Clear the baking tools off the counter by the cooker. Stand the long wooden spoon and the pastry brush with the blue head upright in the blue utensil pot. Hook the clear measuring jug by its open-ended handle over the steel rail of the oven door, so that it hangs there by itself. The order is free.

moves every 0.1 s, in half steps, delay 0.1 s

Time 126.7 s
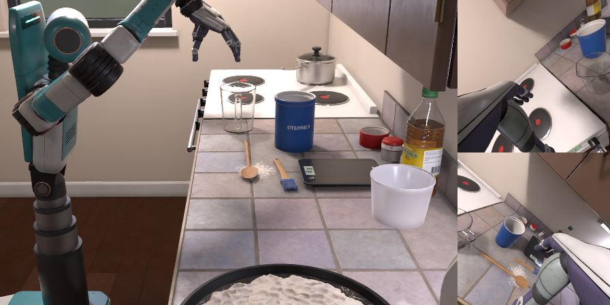C521 R491575619500600500600500499093t515490622i521603619m504605623r487605619l472601598e422570565 L484584747500600500400500501093t515510622i521397619m504395623r487394619l472398598e406587784

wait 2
Li501500500r500508502l500502501
Li502500500m501500500r500536501l501519507
Li502500500m502500500r501558485l504543503
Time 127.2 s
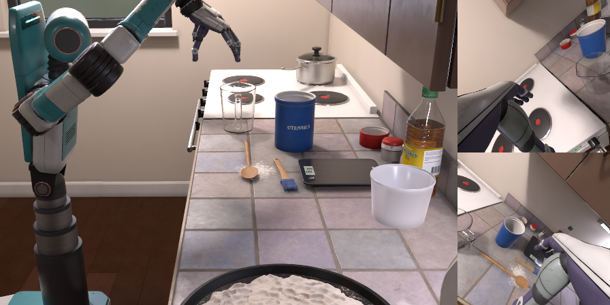C521 R491575619500600500600500499093t515490622i521603619m504605623r487605619l472601598e422571565 L484584747500600500400500501093t515510622i521397619m504395623r488396620l472399599e406587784

Lr503560464l509560482
Lr504538462l509548467
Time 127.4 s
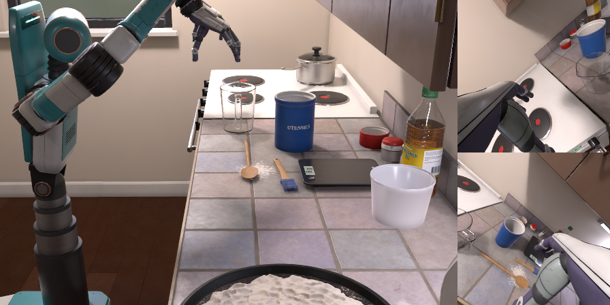C521 R491575619500600500600500499093t515490622i521603619m504605623r487605619l472601598e422571565 L484584747500600500400500501093t515510622i523397619m505395623r487430620l473419605e406587784

Lr503516472
Ll503507484
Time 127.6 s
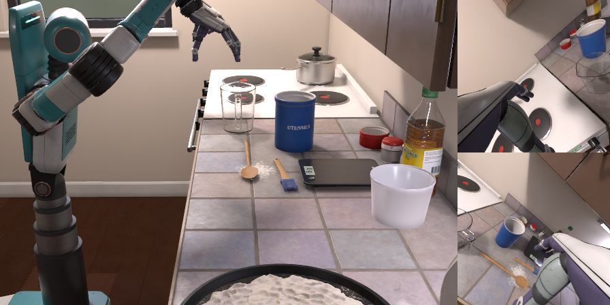C521 R491575619500600500600500499093t515490622i521603619m504605623r487605619l472601598e422570565 L484584747500600500400500501093t515510622i523397619m506395623r490464592l479460588e406587784

hold
Lr500501498l501501498
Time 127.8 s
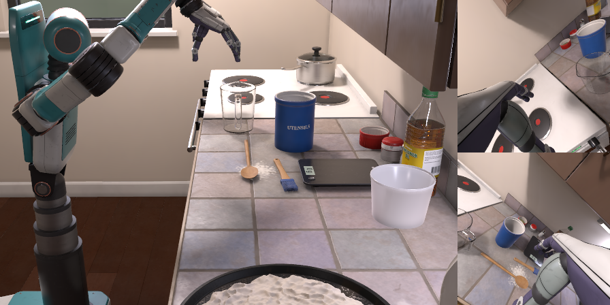C521 R491575619500600500600500499093t515490622i521603619m504605623r487605619l472601598e422570565 L484584747500600500400500501093t515510622i523397619m506395623r491468581l481467573e406587784

Ri501500500r500493502l500498501 Lr500500498
Ri502500500m501500500r500464501l501481507 Ll501500499
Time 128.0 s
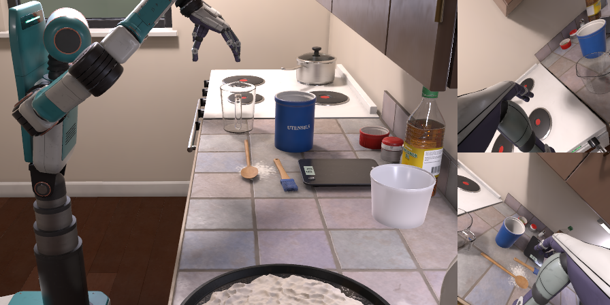C521 R491575619500600500600500499093t515490622i521603619m504605623r487605620l472601598e422570565 L484584747500600500400500501093t515510622i523397619m506395623r491469579l481467572e406587784

Rm502500500r501442485l504457503
Rm502500500r503439464l509440482
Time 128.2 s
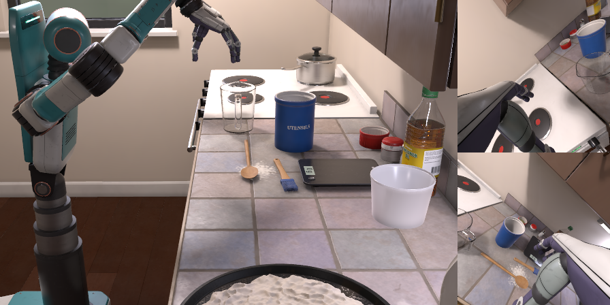C521 R491575619500600500600500499093t515490622i523603619m504605623r487583623l472590603e422570565 L484584747500600500400500501093t515510622i523397619m506395623r492468578l482468571e406587784

Ri501500500r504462462l509452467
Rr503484472
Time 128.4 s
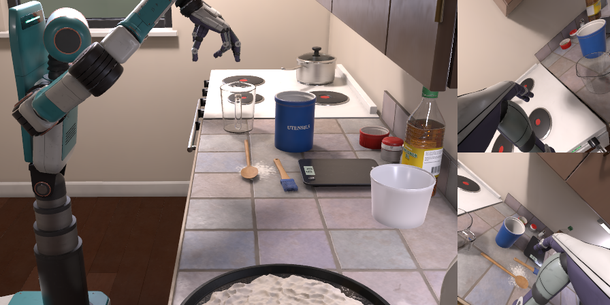C521 R491575619500600500600500499093t515490622i523603619m506605623r490540599l477547595e422570565 L484584747500600500400500501093t515510622i523397619m506395623r492468578l482468571e406587784

Rr501496491l503493484
Rr500499494
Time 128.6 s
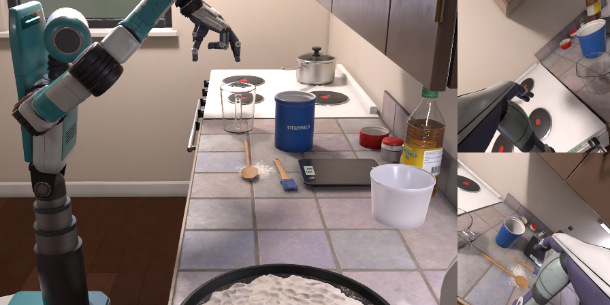C521 R491575619500600500600500499093t515490622i524603619m506605623r491532582l481534574e422570565 L484584747500600500400500501093t515510622i523397619m506395623r492468578l482468571e406587784

R513504485500498500500t500504500i500497501m500496500l501499498 L510500481501504504500t500496500i500503501m500504500
R534510463500496500500t500507500i500494502m500493500 L526502455502512510500t500493500i500506502m500507500
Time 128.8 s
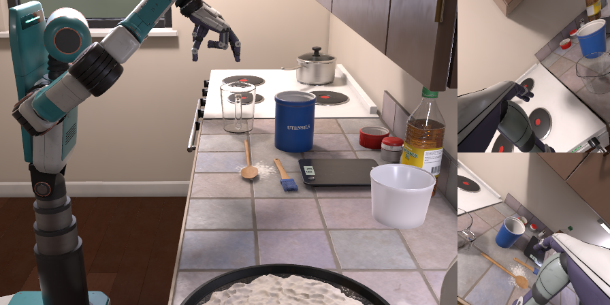C521 R492575619500600500600500499093t515490622i524603619m506605623r491532580l482533572e422570565 L484584747500600500400500501093t515510622i523397619m506395623r492468578l482468571e406587784

R555524439500496500500t500510500i500491503m500490500 L544506426504516516500t500490500i500509503m500510500
R569538426500496500500t500511500i500492502m500489500 L554510409504518517500t500489500i500508502m500511500
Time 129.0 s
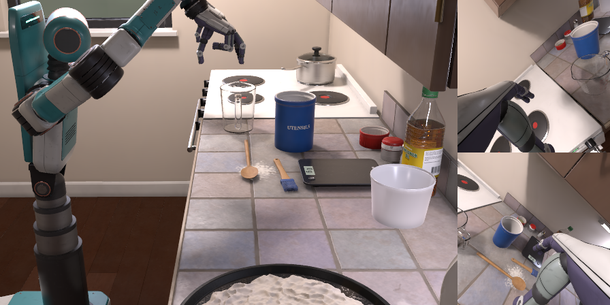C521 R496576614500600500600500501089t515495622i524599621m506600623r491532579l482532571e423572564 L487585741495600501400495507090t515505622i523401620m506400623r492468578l482468571e410586781

R570548423500496500500t500511500i500491502m500489500 L557516402504518516500t500489500i500509502m500511500
R568556424500496500500t500511500i500491501m500489500 L556518400503516514500t500489500i500509501m500511500e566476422
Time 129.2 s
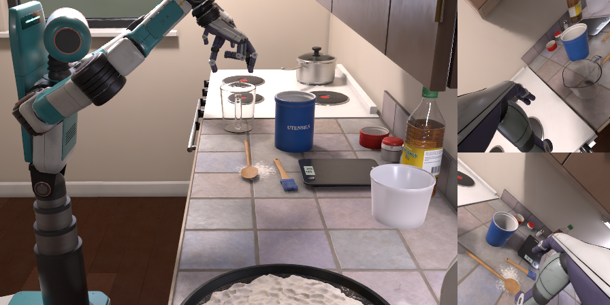C521 R504581605500600500600500502076t515502622i524594622m506593623r491532579l482532571e424576563 L494586730488599503402488514077t515498622i523406622m506407623r492468578l482468571e418583774

R565562429500496498500t500510500i500491501m500490500 L556520400503514514500t500490500i500510501m500511500
R564568431500496498500t500507500m500495500 L556522400503514514500t500493500i500511500m500511500
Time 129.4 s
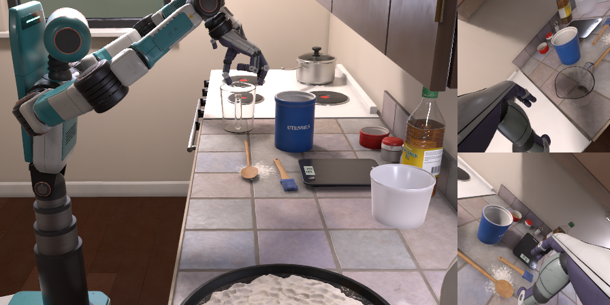C521 R512588597499600500600501504063t515509622i524587623m506586623r491532579l482532571e425580561 L500588719483598505404482519063t515491622i523412623m506414623r492468578l482468571e426580765

R560574434500496500500i500495500m500497500e511536495 L557530402503514514500t500494500i500511500m500511500
R557580437500496500500t500503500i500495500m500495499r500499498l501500499e512534497 L555532404503514514500t500495500i500511500m500505500
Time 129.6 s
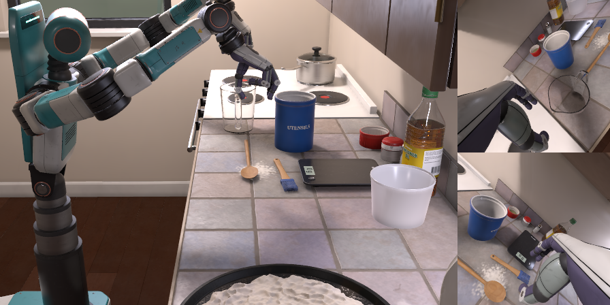C521 R517593591500600500600500505056t515512622i524584623m506583623r491532579l482532571e427584560 L504590711479597507405478523055t515488622i523417623m506419623r492468578l482468571e433579754

R550580445t500495500i500501500m500499500r500500499l501500500e512538499 L552536409503516514500t500494500i500504500m500505500
R544582452500498498500t500498500i500499500r500500499e512538499 L547538415503516512500t500493500i500504500
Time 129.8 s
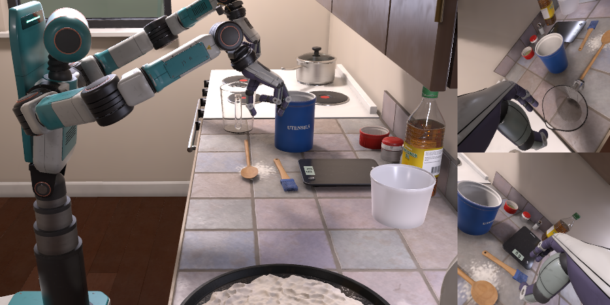C521 R525605583499600500600501507051t515515622i524581623m506580623r491531578l482532570e428588560 L512595698472596510409470529043t515483622i523426623m506425623r492468578l482468571e439578742

R539586458500496498500t500501500m500499500 L542540426503514512500t500498499i500504500m500504499
R536592461t501516498i499492500m500492499r500499496l501500498 L532536447502512510500t500504500i500501500m501501500
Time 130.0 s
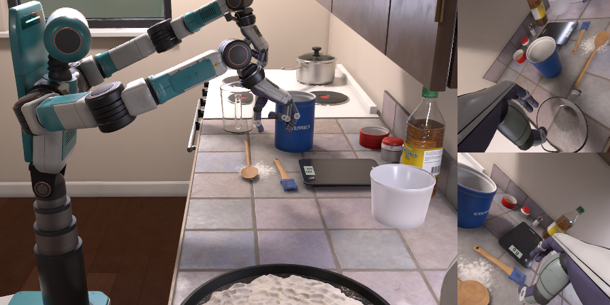C521 R529612579499600500600500508055t515511622i524582623m506581623r491532579l482532570e430592561 L516599691469594513412467533039t515481622i523426623m506427623r492468578l482468571e444579728

R529592466500498500500t500502500i500501500m501500500r500500499l500501500 L521528466502508508500t500502500
R522572478i500502500m500503500l500500501 L509512487t500497500i500499500
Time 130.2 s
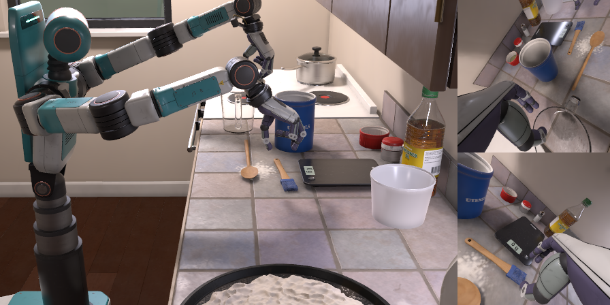C521 R534625573500600500600500509042t516520622i523578623m506576622r491531577l482532569e431597561 L520604683465592515416462538039t515482622i523428623m506428623r492468578l482468571e446580715

R512544489500498498500r500500501 Lt500490498i500504499m500504499r500501499l501500499
R503518495m500502500 Lt500499500i501500500m499500500r500501500l501500500
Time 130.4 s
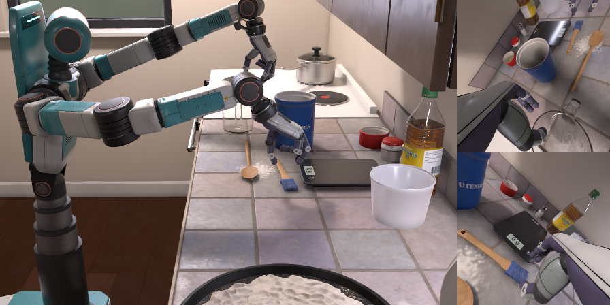C521 R536632571499600500599501510049t515516622i524581623m506580623r491532578l481532570e433601561 L521605682464592516416461538037t515480622i523428623m507428623r492468578l482468571e446581708

Lt499500500i501500500
Lt500501501l500500501
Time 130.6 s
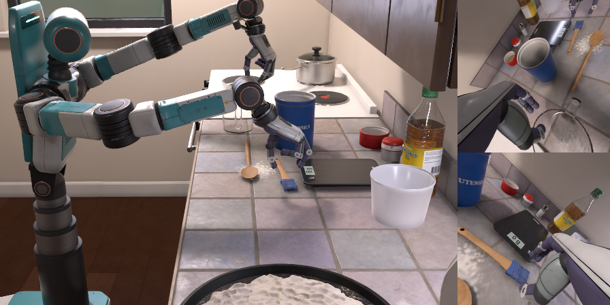C521 R536633571500600500599500511051t515515622i524581623m506581623r491532578l481532571e433603561 L520605683464592516416461538031t515476621i524430623m506430622r492469578l482468570e446581709

R498500500 L500500500i500499500m500499500
hold
Lr500500499
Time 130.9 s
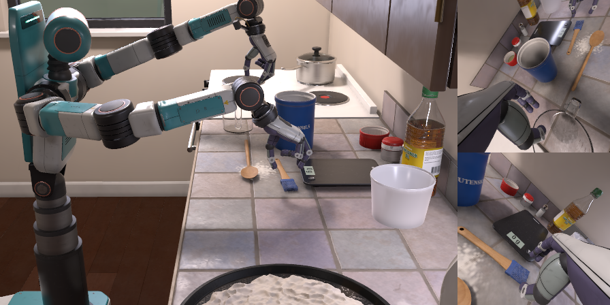C521 R536634571500600500599500511051t515515622i524581623m506581623r491531579l481532571e433603561 L520605683464592516416461538034t515477622i524428623m506428623r492469578l482468571e446581709

hold
L498498500
R499496502
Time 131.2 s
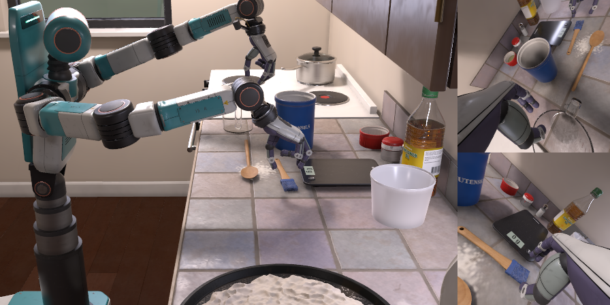C521 R536634571500600500599500511051t515515622i524581623m506581623r491531579l481532571e433603561 L521605683464592516416461538034t515477622i524428623m506428623r492469578l482468571e446581709

hold
L498498500
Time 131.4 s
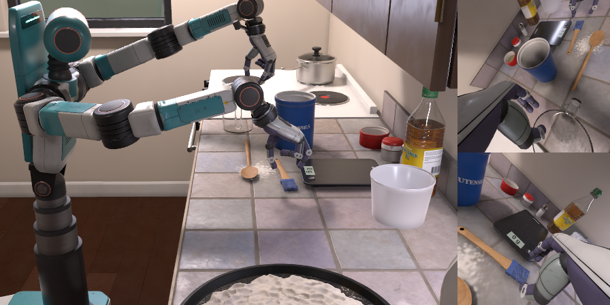C521 R536633571500600500599500511051t515515622i524581623m506581623r491531579l481532571e433603561 L520605683464592516416461538034t515477622i524428623m506428623r492469578l482468571e446581709

hold
hold
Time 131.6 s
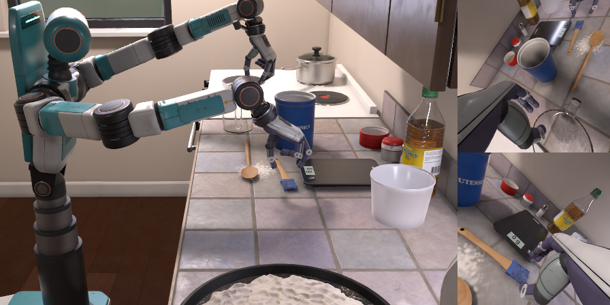C521 R536633571500600500599500511051t515515622i524581623m506581623r491531579l481532571e433603561 L520605683464592516416461538034t515477622i524428623m506428623r492469578l482468571e446581709

R498514500 L496512499500504500500
R499530502 L494526499500508500500
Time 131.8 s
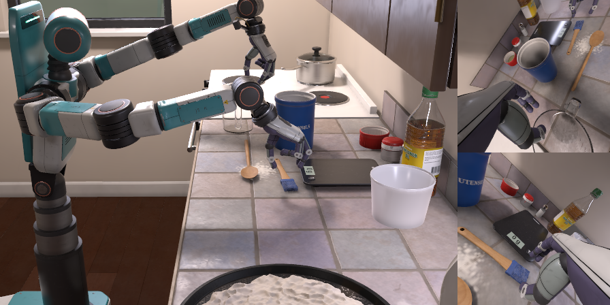C521 R536634571500600500599500511051t515515622i524581623m506581623r491531579l481532571e433603561 L520605683465592516416461538034t515477622i524428623m506428623r492469578l482468571e446581709

R501538504500502500500 L497522503
R501534506
